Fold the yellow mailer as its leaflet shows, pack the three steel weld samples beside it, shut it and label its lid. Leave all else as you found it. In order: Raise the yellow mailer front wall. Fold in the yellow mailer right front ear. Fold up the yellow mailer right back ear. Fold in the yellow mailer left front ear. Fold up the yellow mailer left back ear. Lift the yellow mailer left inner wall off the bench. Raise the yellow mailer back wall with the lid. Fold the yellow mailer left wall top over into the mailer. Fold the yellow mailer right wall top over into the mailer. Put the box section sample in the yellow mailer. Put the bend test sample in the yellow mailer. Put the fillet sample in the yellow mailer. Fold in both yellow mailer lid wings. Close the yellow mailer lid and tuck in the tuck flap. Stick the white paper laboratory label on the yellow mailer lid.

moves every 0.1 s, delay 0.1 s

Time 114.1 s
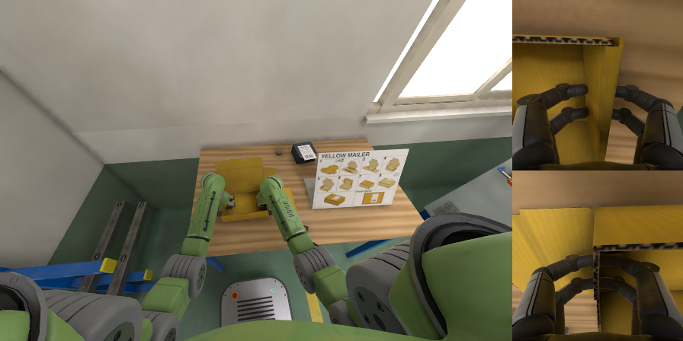C553 R512706349496597523401499487000t519492630i518506631m482507629r482493629e540636263 L456703341499600510401500486023t518518628i518480628m482481629r482517629e450636259 E493553

Ri499481487m499476479r499524479 Li500508498m500510497r500493497
Ri499481487m499476478r499524478 Lt500497499i500508498m500510497r500492497
Ri499481487m499476478r499524478 Li500509498m500511497r500491497
Ri499481487m499476478r499524478 Lt500496499
Ri499481487m499476478r499524478 Li500511497m500513496r500490496
Ri498481487m499476478r499524478 Lt500496498m500513495r500489495
Ri498481487m499476478r499524478 Lt500495498i500512496m500514495r500488495
Ri498481487m499476478r499524478 Li500513496m500515495
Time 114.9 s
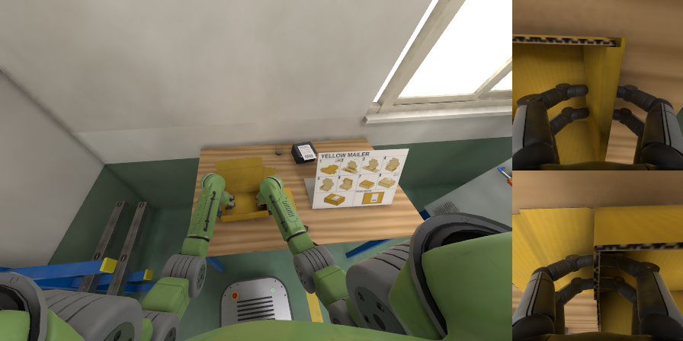C553 R512706349496597523401499487000t519492630i518506631m482507629r482493629e540636263 L456703342499600510401500486021t518517628i518480628m482481628r482517628e450636259 E493553

Ri498481487m499476478r499524478 Lt500494497i500514495m500516494r500487494
Ri498481487m499476478r499524478 Lm500516493r500486494
Ri498481488m499476478r499524478 Lt500493497i500515494m500517493r500485493
Ri498481488m499476478r499524478
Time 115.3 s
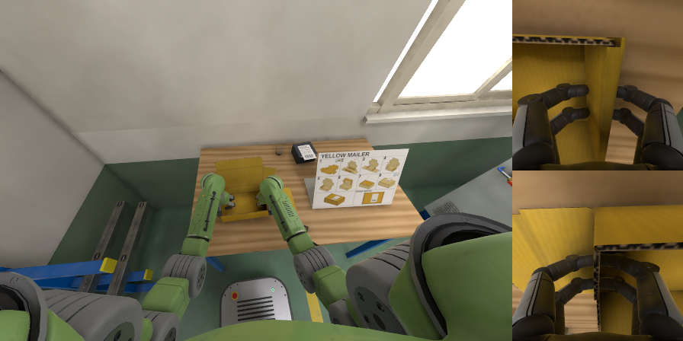C553 R512706349496597523401499487000t519492630i518506631m482507629r482493629e540636263 L456703342499600510401500486018t518516628i518482627m482483628r482516628e450636259 E493553

Ri498481488m499476478r499524478 Lt500494497r500485493
Ri498482488m499476478r499524478 L499505498
Ri498482488m499476478r499525478 Lt500493498i500510497m500514495r500484494
Ri498482488m499476478r499525478 Lt500492498i500511497
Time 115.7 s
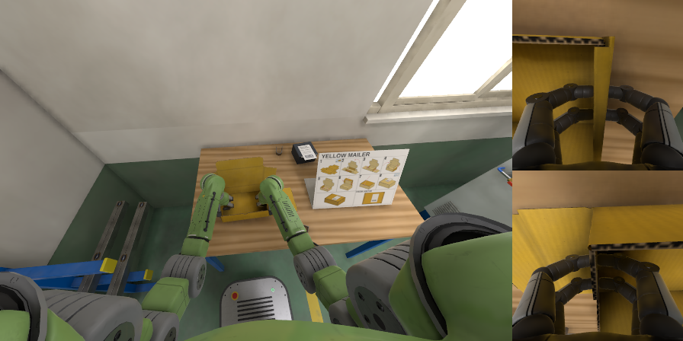C553 R513706349496597523401499487000t519492630i518505631m482507629r482493629e540636263 L456704341498600509401500486006t518512626i518490625m482490626r482512625e451636259 E493553

Ri498482488m499476478r499525478 Lt500492497i500512495m500515493r500483493
Ri498482488m499476478r499525478 Li500513493m500516491r500482491
Ri498482488m498476478r498525478 L500500500500500500500t500491495i500514492m500517490r500481490
Ri498482488m498476478r498525478 Lt500491494i500515491m500518489r500481489
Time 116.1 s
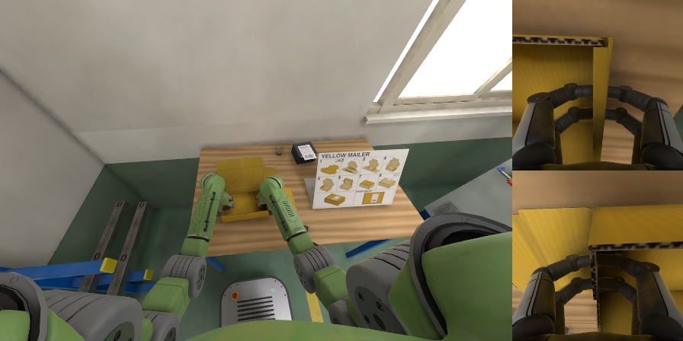C553 R512706349496597523401499487000t519492630i518505631m482507629r482493629e540636263 L456703341498600509401499486005t518511628i518490627m482490628r482511627e451636259 E493553

Ri498482488m498476478r498525478 Lr500481488
Ri498482488m498476478r498525478 Lm500519488
Ri498482488m498476478r498525478 L500499499t501491494
Ri498482488m498476478r498525478
Ri498482488m498476478r498525478
Ri498482489m498476478r498525478 Li500516490
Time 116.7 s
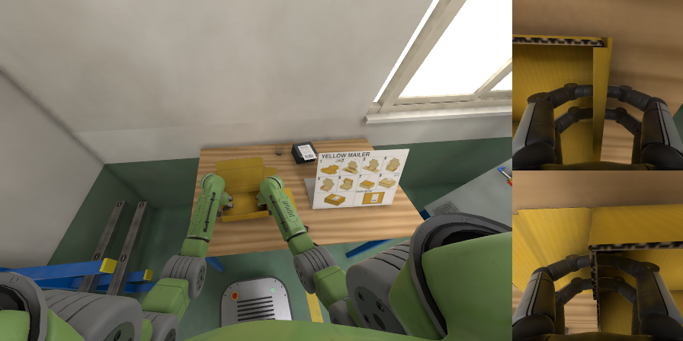C553 R512706349496597523401499487000t519492630i518505631m482507629r482493629e540636262 L456703341498600509401499486005t519511628i518490628m482490628r482511628e451636258 E493553

Ri498482489m498476478r498525478 Lt500492495i500514492m500516490r500483490
Ri498482489m498476478r498525478 Lt500497498i500506497m500507496r500492496
Ri498482489m498476478r498525478 Lt500501500i500500499m500501500r500499500
Rt501512493i498482489m498476478r498525478 Li500499500m500499500r500501500
Ri498482489m498476478r498525478 Lt500502500i500498500m500498500r500502500
Ri498482489m498476478r498525478 Lt500502500i500498500m500498500r500502500
Ri498482488m498475477r498525477 Lr500502500
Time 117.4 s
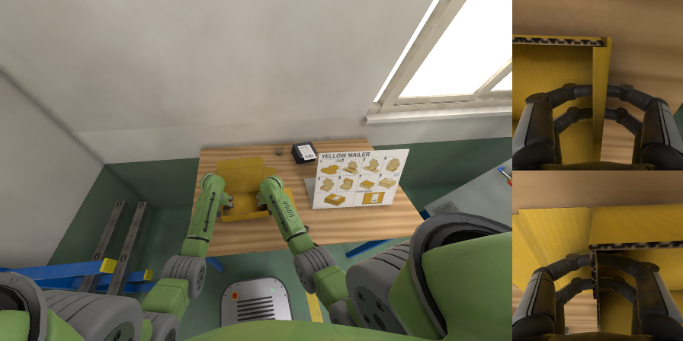C553 R512706349496597523401499487000t520492631i518505631m482507629r482493629e540636262 L456703341498600509401499486010t519513628i518487628m482487629r482513628e451636258 E493553

Rt499512492i498482488m498475478r498525478
Ri498482488m498475478r498525478
Ri498482488m498475478r498525478 L501501499
Ri498482488m498476478r498525478 L501502499
Ri498482488m498475478r498525478 L500496499507500502500t500501500m500499500
Ri498482488m498475478r498525478 L499488499516501505500t500502501i500499501m500498501r500501501
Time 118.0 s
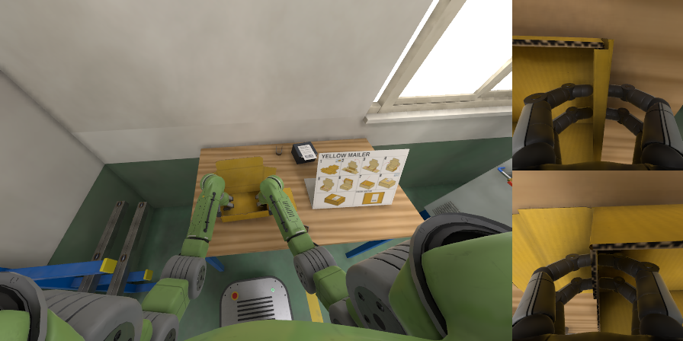C553 R513706349496597523401499487000t519492631i518505631m482507629r482493629e540636262 L456704341498599510401499486011t519514628i518487628m482487629r482514628e451637256 E493553

Ri498482488m498476478r498525478 L500483498523501509500t500502502i500498502r500502502
Ri498482488m498476478r498525478 L501481498526501511500m500498501
Ri498482488m498476477r498525477 L501481499526502512500
Ri498482488m498475477r498525477 L501482499525503513500t500498501i500500501m500500501r500499501
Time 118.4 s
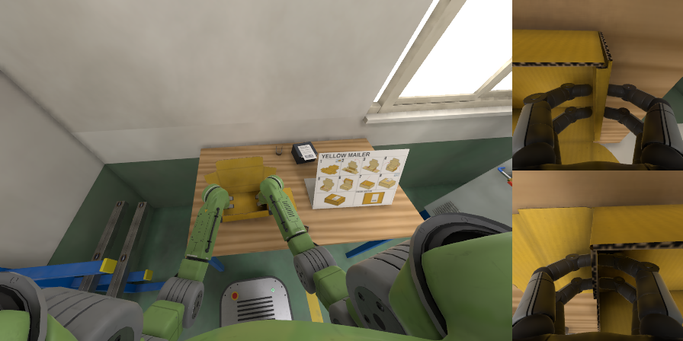C553 R512706349496597523401499487000t519492631i518505631m482507629r482493629e540636262 L455696341486590541401491486015t519516630i518485629m482485630r482515630e450641238 E493553

Ri498482488m498476477r498525477 L502486500521504514500t500495501i500504501m500504501r500496501
Ri498482488m498476477r498525477 L503490500517504515500
Ri498482488m498476477r498525477 L503494500511503511500t500496500i500504500m500505500r500495500
Ri498482488m498475478r498525478 L502498499t500501500i500501500m500505500r500495500
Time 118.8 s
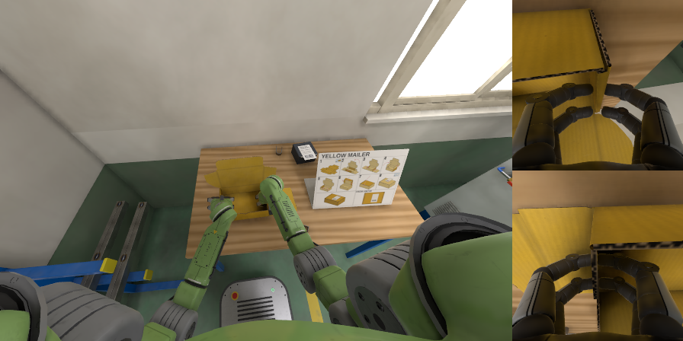C553 R513706349496597523401499487000t519492631i518505631m482507629r482493629e540636263 L456691342473572564404476487009t519512631i518487631m482488631r482512631e447642229 E493553

Ri498482488m498476478r498525478 L501501499502500501500i500500499m500505500r500495500
Ri498482488m498476478r498525478 Lm500505500r500495500
Ri498482488m498475477r498525477 L501502500t500499499i500501500m500502500r500498500
Ri498482488m498475477r498525477 L500504499t500496498i500504499m500503498r500497498
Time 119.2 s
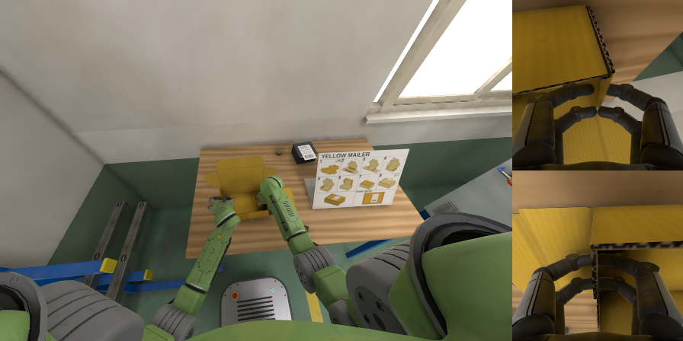C553 R513706349496597523401499487000t519492631i518505631m482507629r482493629e540636262 L456691342472569566404474487010t519513631i518487630m482493631r482507631e447642229 E493553

Ri498482489m498476478r498525478 L500505499t500494497i500508497m500506496r500493495
Ri498482489m498476478r498525478 L500506499t500492496i500510495m500509494r500491494
Ri498482489m498476478r498525478 L500508499
Ri498482488m498475477r498525477 L499510498i500510495r500491495
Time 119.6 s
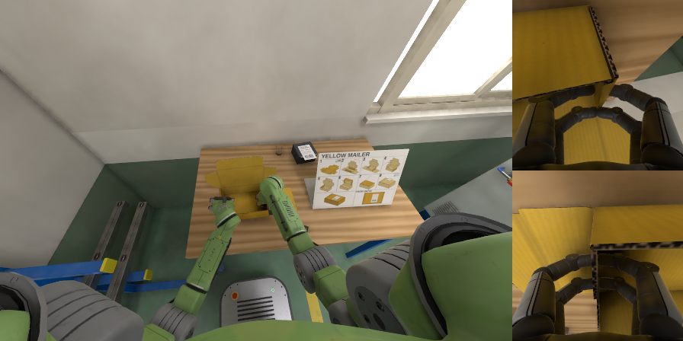C553 R512706349496597523401499487000t519492631i518505631m482507629r482493629e540636263 L456692343472569567404474486007t519512630i518489629m482494629r482506629e447642229 E493553

Ri498482488m498475477r498525477 L499513498
Ri498482489m498476478r498525478 L499516498
Ri498482489m498476478r498525478 L499518498
Ri498482489m498476478r498525478 L499520497
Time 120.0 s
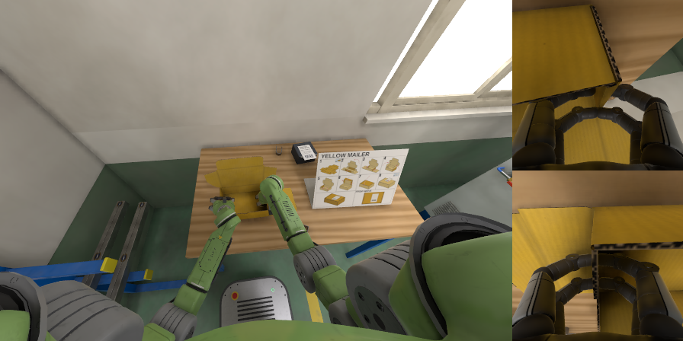C553 R512706350496597523401499487000t519492631i518505631m482507629r482493629e540636264 L456693344472568567404475486007t519513630i518490628m482495629r482506628e447643230 E493553

Ri498482488m498476477r498525477 L498520497
Ri498482488m498476477r498525477
Ri498482488m498476477r498525477
Ri498482489m498476478r498525478
Ri498482489m498476478r498525478
Ri498482489m498476478r498525478
Ri498482488m498476477r498525477
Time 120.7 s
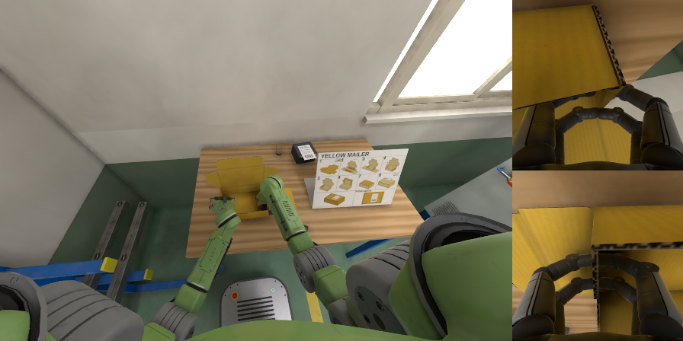C553 R512706350496597523401499487000t519492631i518505631m482507629r482493629e540636264 L456693344472568568404475486007t519513630i518491628m482495628r482507627e447643231 E493553

Ri498482488m498476477r498525477
Ri498482488m498476477r498525477
Ri498482489m498476478r498525478
Ri498482489m498476478r498525478 L498519497t500490496i500509497m500508496
R500500501i498482488m498476477r498525477 L498512497t500486492i500516492m500515491r500483491
R499498500i498482488m498476477r498525477 L498503496t500482489i500521487m500519486r500478487
R495498500i498482489m498476478r498525478 L493500496r500478486
R489498499i498482489m498475478r498525478 L488501496i500522485m500520485
R485498497i498482489m498475478r498525478 L484501496i500523484
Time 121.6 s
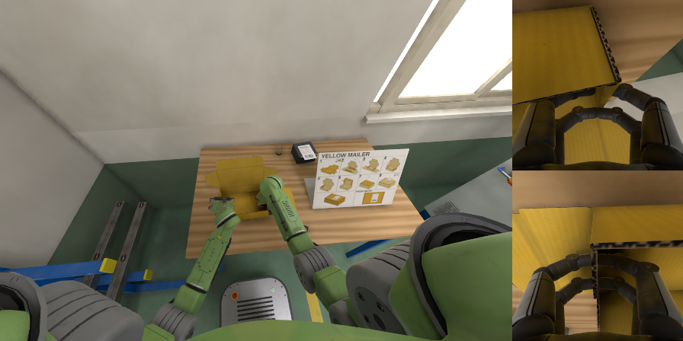C553 R511705349496597523401499487000t519492631i518505632m482507629r482493629e540636262 L455692342472570566404475487006t519511631i518489629m482495629r482505628e447642227 E493553

R484498496i498482488m498475477r498525477 L483501495
R485498497i498482488m498475477r498525477 L484501495
R486499497i498482488m498475477r498525477 L485501496
R490500498i498482488m498475477r498525477 L489501498
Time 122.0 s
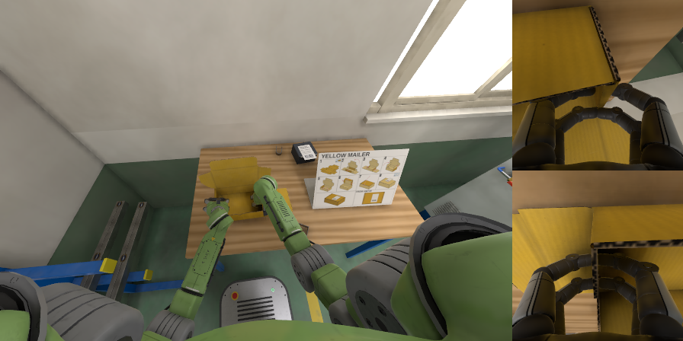C553 R505705348497597523401500487000t519492631i518505632m482507629r482493629e538636264 L449692341473569567404475487006t519512631i518489629m482495629r482505628e447642225 E493553

Ri497482488m498475477r498525477
Ri497482488m498475477r498525477
Ri497482488m498475477r498525477
Ri497482488m498475477r498525477
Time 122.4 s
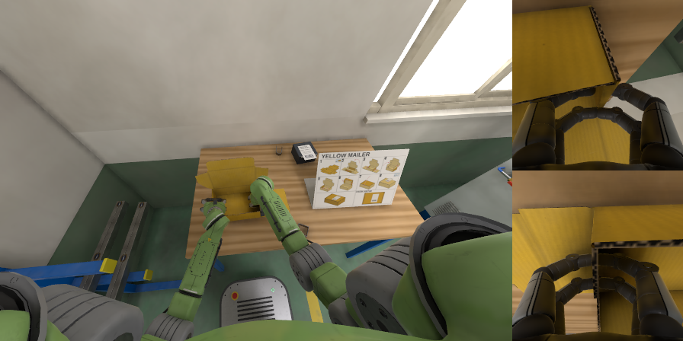C553 R503705348496597523401499487000t519492631i518505632m482507629r482493629e538636264 L447692341472569567404475487006t519512631i518489629m482495629r482505628e447642225 E493553

Ri497482488m498475477r498525477
Ri497482488m498475477r498525477
Ri497482488m498475477r498525477
Ri497482488m498475477r498525477
Ri497482488m498475477r498525477
Ri497482488m498475477r498525477
Ri497482488m498475477r498525477
R501499499i497482488m498475477r498525477
R501498498i497482488m498475477r498525477
Ri497482488m498475477r498525477
Ri497482488m498475477r498525477
Ri497482488m498475477r498525477
